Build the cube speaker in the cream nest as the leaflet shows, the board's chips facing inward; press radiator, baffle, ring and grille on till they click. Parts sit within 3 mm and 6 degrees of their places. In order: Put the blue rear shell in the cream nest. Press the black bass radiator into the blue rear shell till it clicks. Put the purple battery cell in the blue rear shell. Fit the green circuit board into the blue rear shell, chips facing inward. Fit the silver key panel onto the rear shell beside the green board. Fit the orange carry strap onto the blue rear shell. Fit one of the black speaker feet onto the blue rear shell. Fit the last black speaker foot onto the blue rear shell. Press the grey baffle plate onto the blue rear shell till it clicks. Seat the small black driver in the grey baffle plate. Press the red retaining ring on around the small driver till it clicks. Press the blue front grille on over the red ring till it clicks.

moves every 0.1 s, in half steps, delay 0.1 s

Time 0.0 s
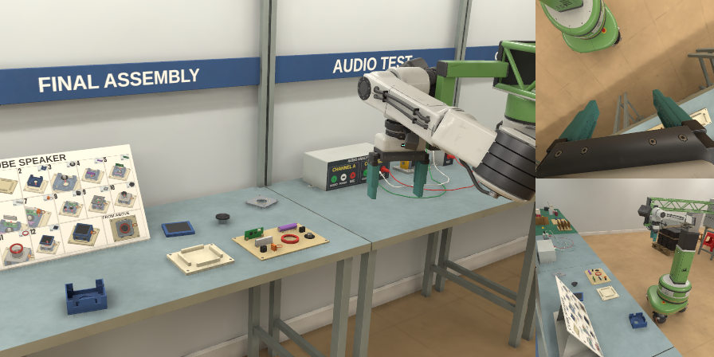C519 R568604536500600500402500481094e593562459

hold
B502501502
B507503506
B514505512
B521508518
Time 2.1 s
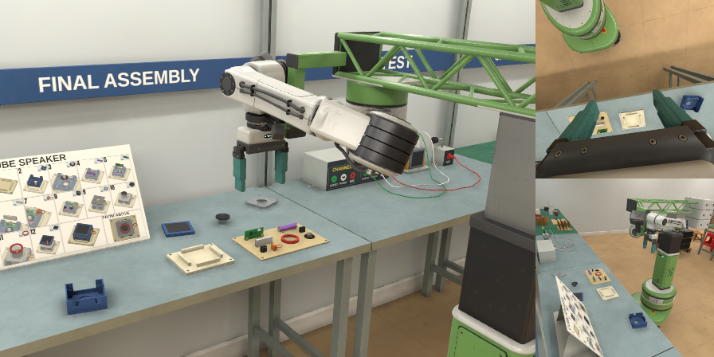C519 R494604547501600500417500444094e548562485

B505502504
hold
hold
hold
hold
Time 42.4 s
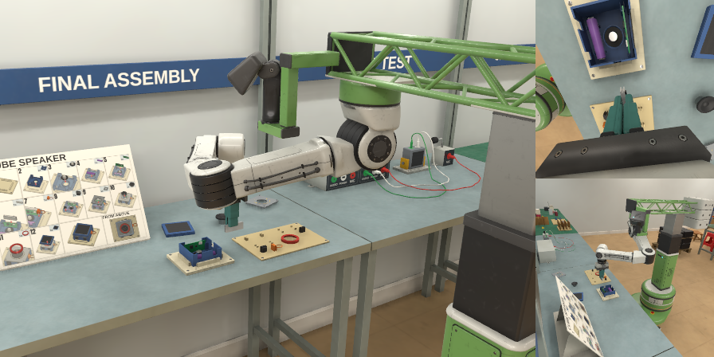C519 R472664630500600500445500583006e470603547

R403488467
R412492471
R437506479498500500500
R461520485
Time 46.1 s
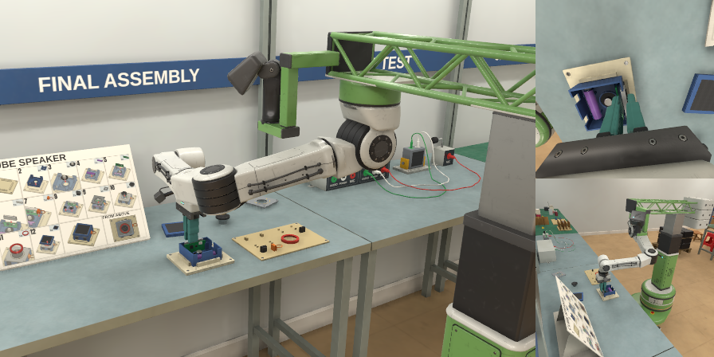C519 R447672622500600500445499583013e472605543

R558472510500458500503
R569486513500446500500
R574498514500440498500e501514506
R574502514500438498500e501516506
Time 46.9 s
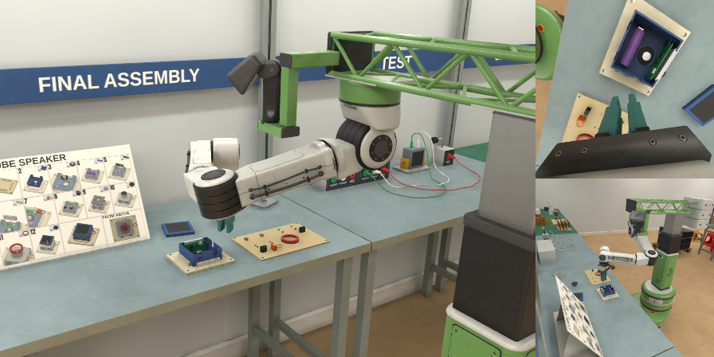C519 R473666626499600500404499528016e473609543

R574502514501438498500
R576502514500440498500e501532527
R574504514500440498500e496520532
R573506512500438500500e490504533
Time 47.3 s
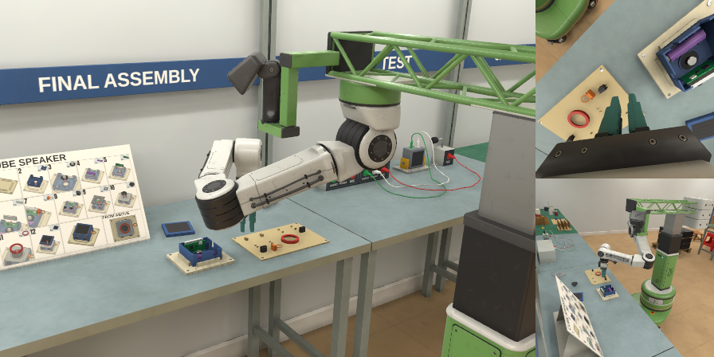C519 R488667629499600500401499484016e474616548

R569510511500444500500e494510534
R554520511500458498500e502526526
R537530507500474498500e508532516
R519532503
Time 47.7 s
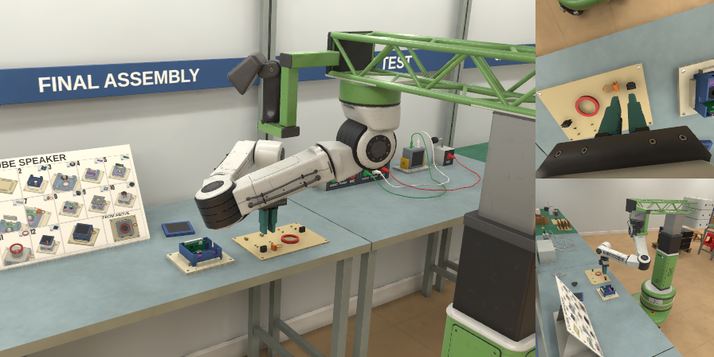C519 R502670631499600500414499449016e473619554

R508528500
R502518500
hold
hold
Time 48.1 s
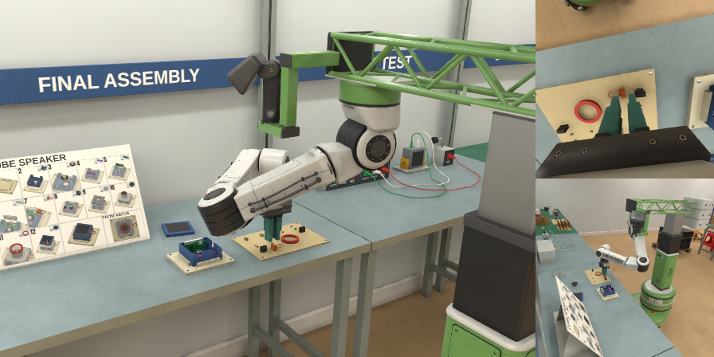C519 R505675631499600500417499445016e474623555

hold
R501508498502500500500
R505516495
R505518497
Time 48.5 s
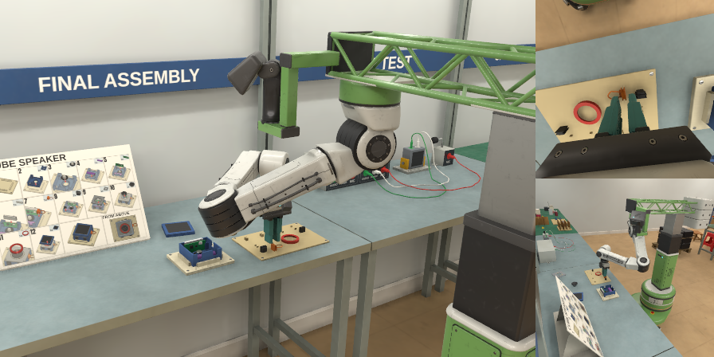C519 R505677631500600500417500445016e475624554

R501516498
R500512498
hold
hold
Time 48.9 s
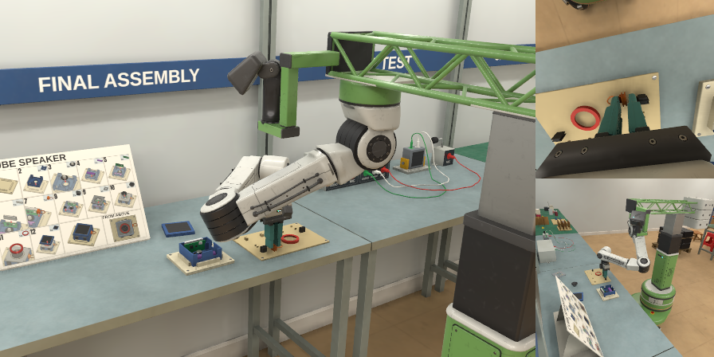C519 R506680631500600500417500445016e476626553

R500500500500500500484
hold
hold
hold
hold
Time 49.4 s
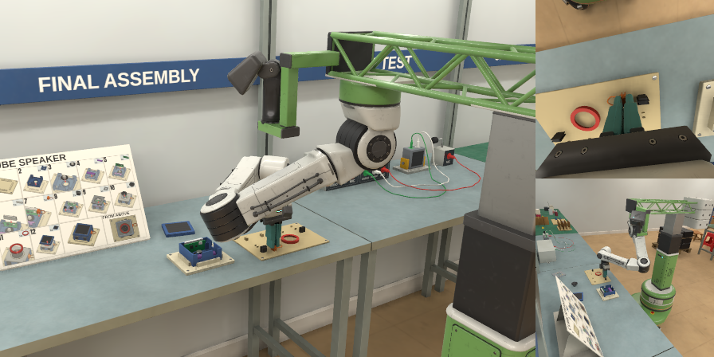C519 R506680631500600500417500445006e476626553

hold
R500496500
R500478500
R496458499
R474446494
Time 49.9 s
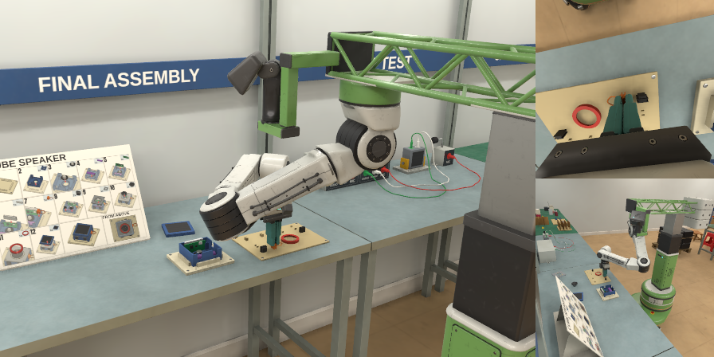C519 R506677631500600501417500445006e476625553

R448444490
R421458483
R404474479
R395482477e502464458
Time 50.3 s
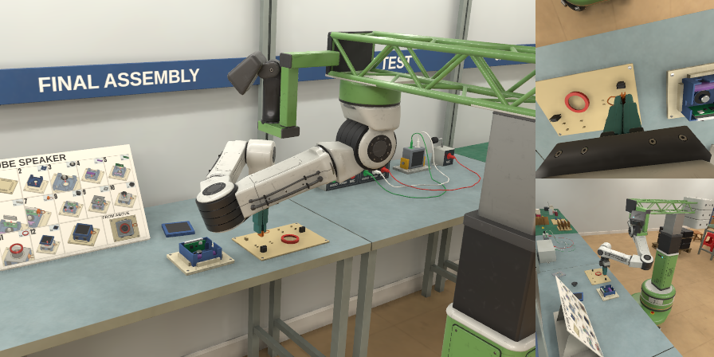C519 R493667628500600500417500445006e474618549

R396482479e500464467
R398484478e500470477
R402486479e502478483
R424500484e501488489
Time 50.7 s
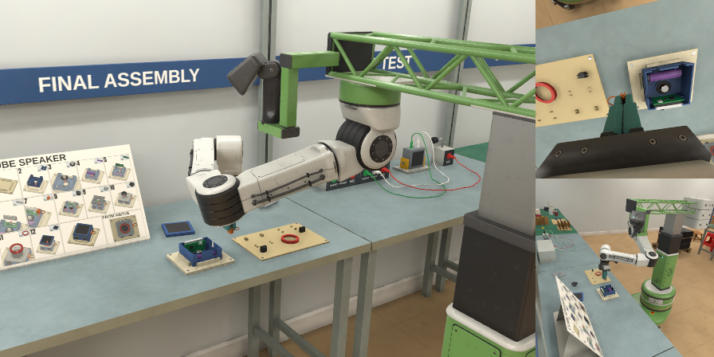C519 R471664624500600500417500445006e474611542

R450512490
R474522494
R489524497
R498518499
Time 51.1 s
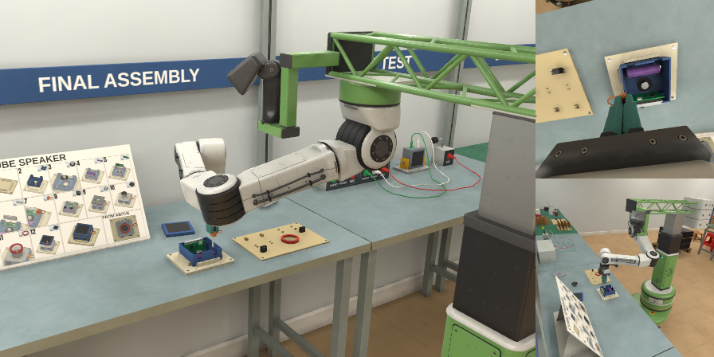C519 R462667622500600500417500445006e474610540

R500508500
hold
hold
hold
R500506500498500499500
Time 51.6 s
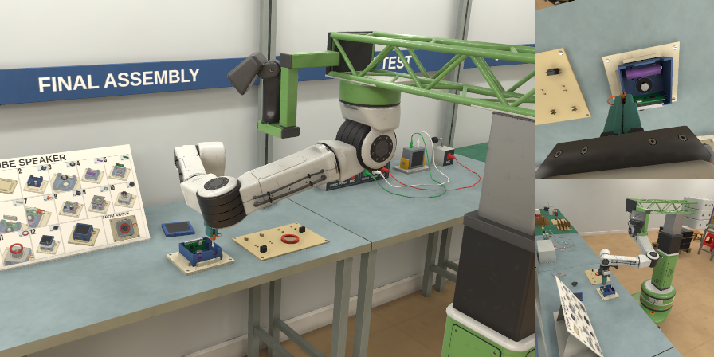C519 R462668622500600500417500445006e475612540

R502512500
R502518500
R500518500
R500520500
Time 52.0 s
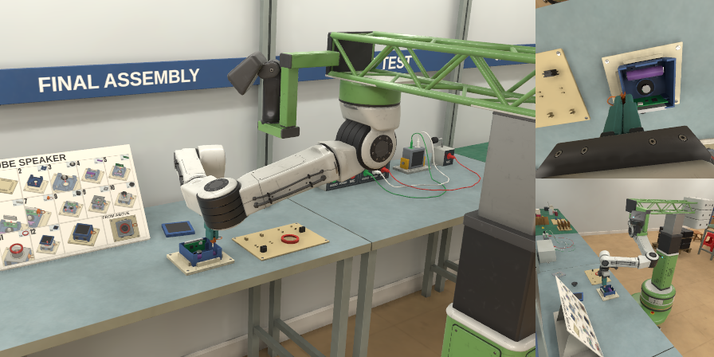C519 R462671622501600499417500445006e475613541

R500520500
R500514500
hold
hold
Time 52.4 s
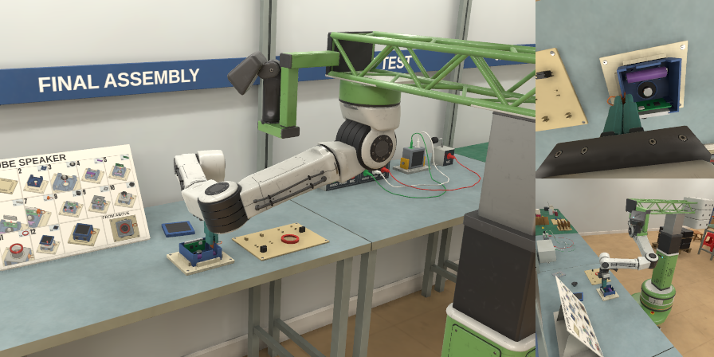C519 R462674622501600499417500445006e476615541

hold
hold
hold
R500500500500500500510
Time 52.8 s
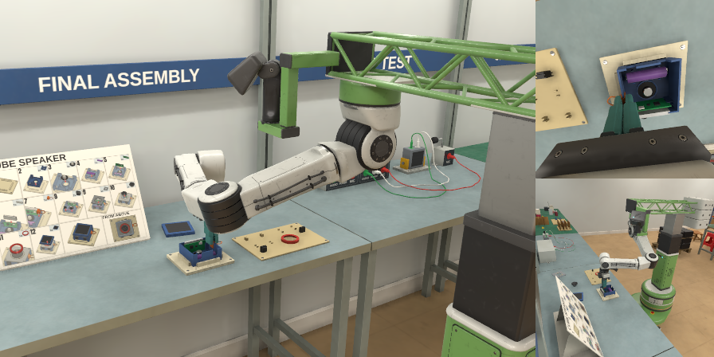C519 R462675622501600499417500445006e476615541

R500500500500500500508
hold
hold
hold
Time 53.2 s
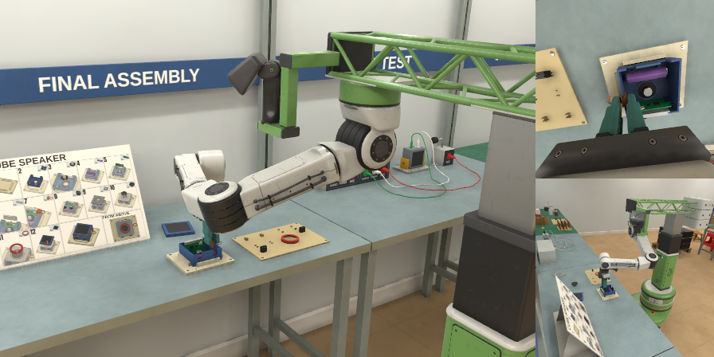C519 R462675622501600499417500445014e476615541

R502486500
R504466501500500500505
R520452514500488500500
R545450530500472500500e486484524
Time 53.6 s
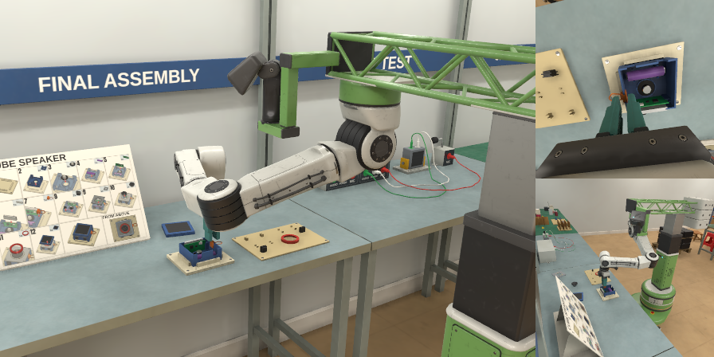C519 R462670622501600499417500444014e475614541

R569466544500456500500e485500539
R582486554500446500500e487518553
R589500558500438500500e487522561
R589502558500436500500e482504566
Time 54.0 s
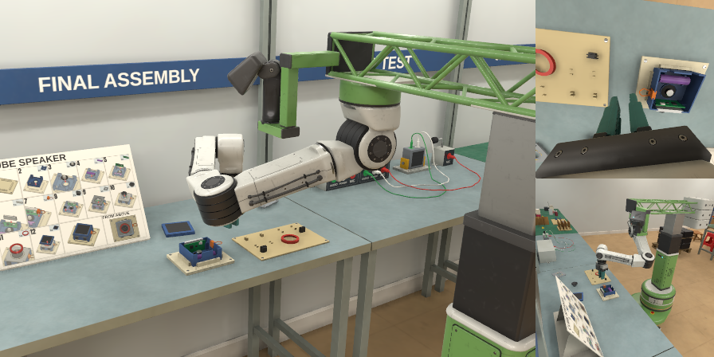C519 R477665632500600500440500420019e473614548

R589502558500436498500e485506572
R589502558500436498500e489514579
R589504558500434500500e489502585
R588504556500434500500e493506588
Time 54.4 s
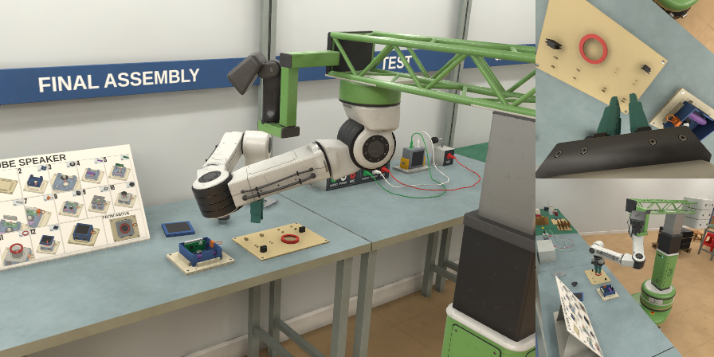C519 R496665644500600499482499402019e470616564

R588502556502436500500e499500595
R591502558502436500500e504502598
R586506557500436500500e512512598
R582512554500438498500e523528591
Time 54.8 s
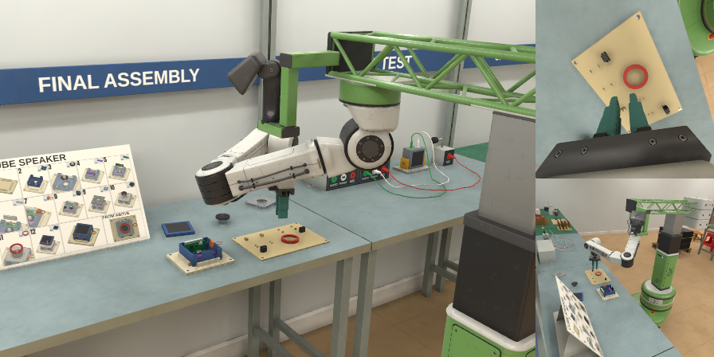C519 R512666654500600500522500402019e469616584

R564520542500452500500
R542530527502474500500
R522536513502490500500
R510534506
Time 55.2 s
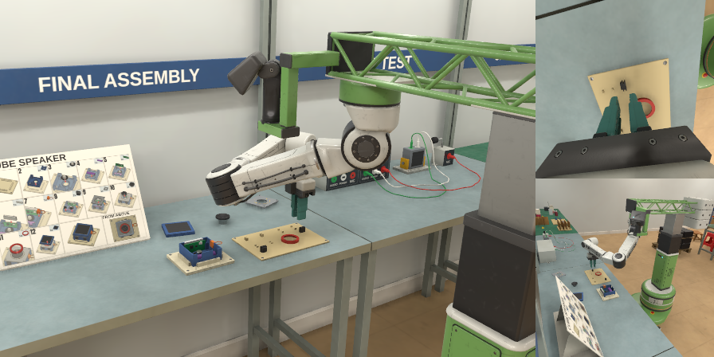C519 R526670662500600500553500415019e474622599

R505526503
R500514502500500500500
hold
hold
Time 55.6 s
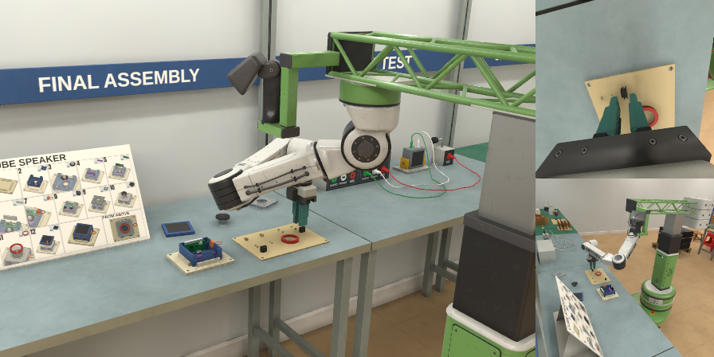C519 R527676663500600500554500416019e476625599

R502500500
R504508501
R507518504
R505522505
R502520501
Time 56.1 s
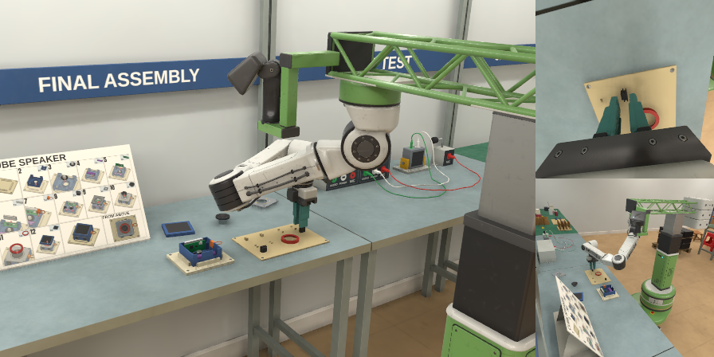C519 R527677664500600500554500416019e477626599

R500512500
R500506500500500500488
hold
hold
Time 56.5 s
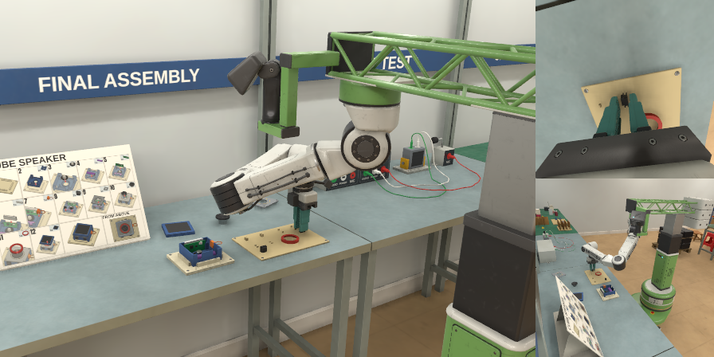C519 R528681664500600500554500416019e477628599

hold
hold
hold
R500496500
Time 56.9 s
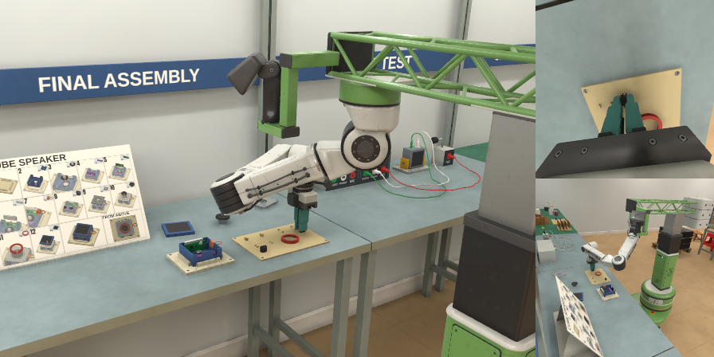C519 R528681664500600500554500416010e477628599

R500476498e493484504
R497456497500502500500e486474501
R484444487500514500500e482466492
R473446476500526500500e477462475
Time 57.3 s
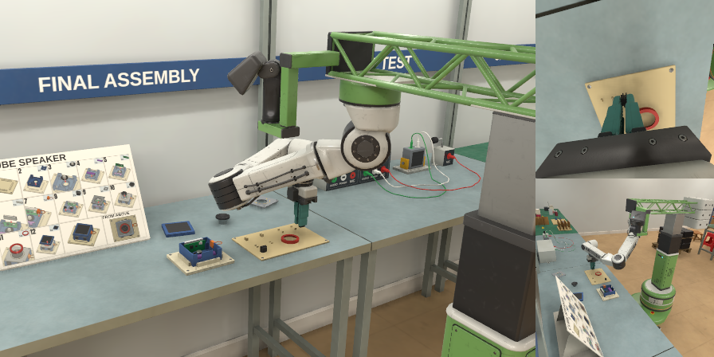C519 R528676664500600500554500416010e476625599

R462460464500542500500e472460455
R454478458500556500500e476464444
R452490456500564500500e478468436
R452492456500564500500e481466435
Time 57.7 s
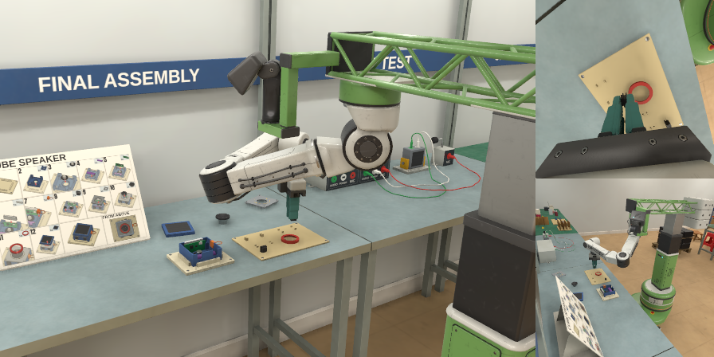C519 R519668656500600500522500402010e471617591

R451494455500564502500e485466434
R450494457500564500500e487466433
R450494457498566500500
R452494456498566500500
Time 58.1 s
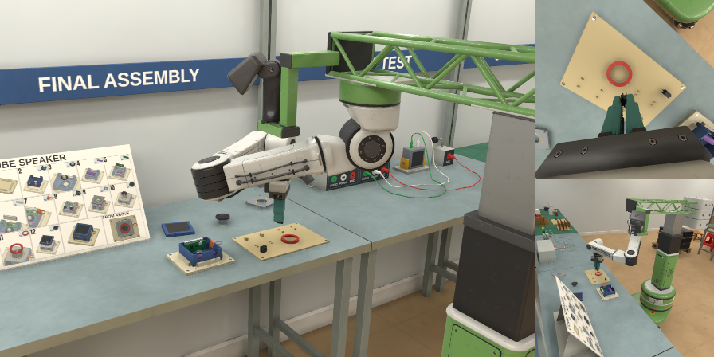C519 R508667647500600500476500403010e467610577

R452494456500564502500
R451494455500564500500
R451494455500564500500e504468435
R450492457500564500500e505464439
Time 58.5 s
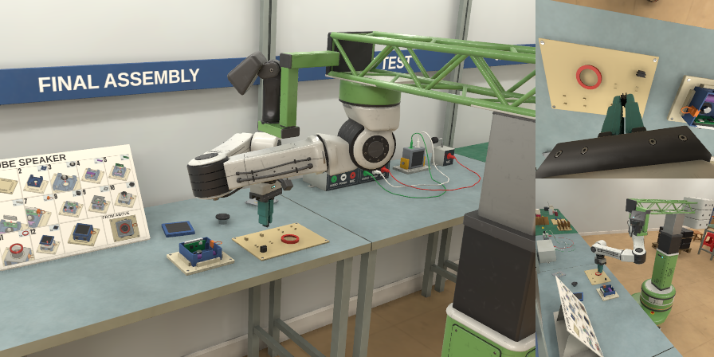C519 R500665639500600500439500421010e467604563

R450492457500566502500e510472440
R452494456500566500500e517504438
R452494456500564500500e520508439
R452494456499564502500
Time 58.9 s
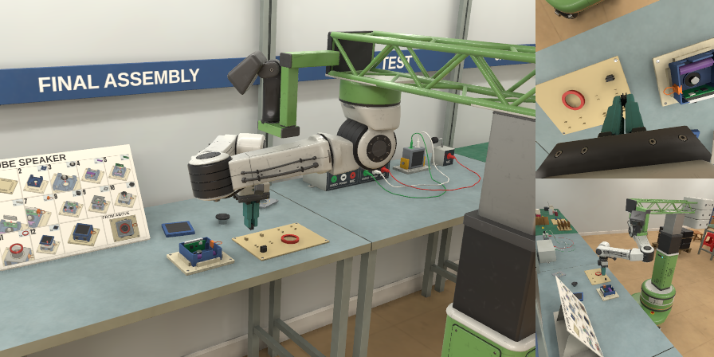C519 R488664629501600500408501462010e469600550

R450492457499566502500e518494448
R451494455498566500500e522510449
R451494455500564500500e523502451
R452494456500564500500e518482456
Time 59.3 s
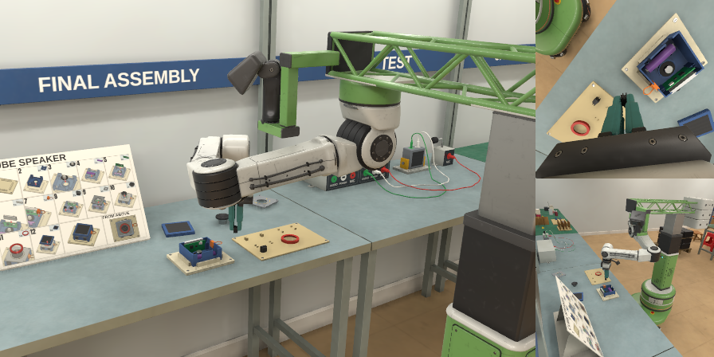C519 R477663620500600500400500508010e473601539

R452494456500566500500
R452494456500566502500
R452494456500566502500
R452494458500564500500
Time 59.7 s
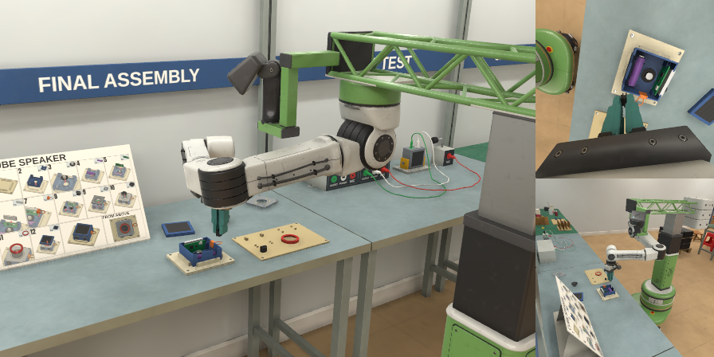C519 R467662611500600500414500552010e476597530

R455502460498562500500
R460512463499556502500
R470522472500534502500
R482528484500512500500e506510492
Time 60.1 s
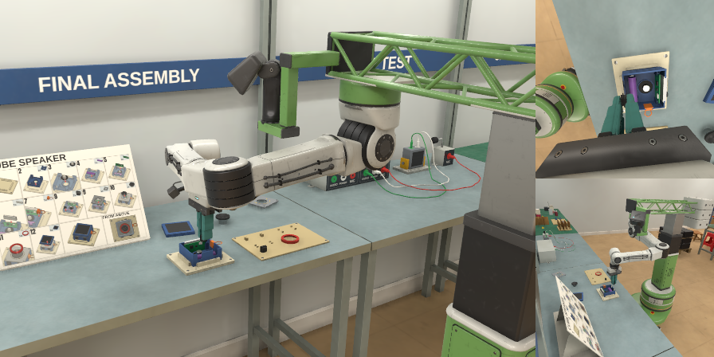C519 R458663603500600499442500582010e480595525

R492530492500502500500e502508500
R497528497
R500518498
R500508500
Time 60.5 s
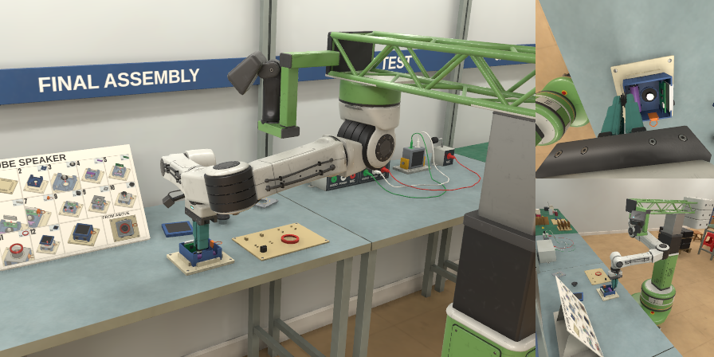C519 R456669602500600500444500583010e480597524

hold
hold
R500506500500502498500
R500512500
R500516500
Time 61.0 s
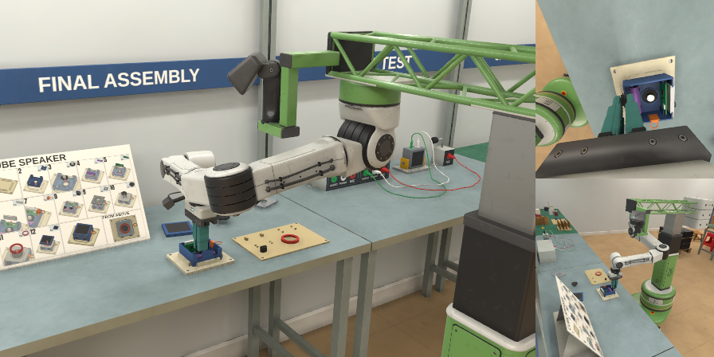C519 R456670602500600500445500583010e481598524

R500518500
R500520500
R500520500
R500512500
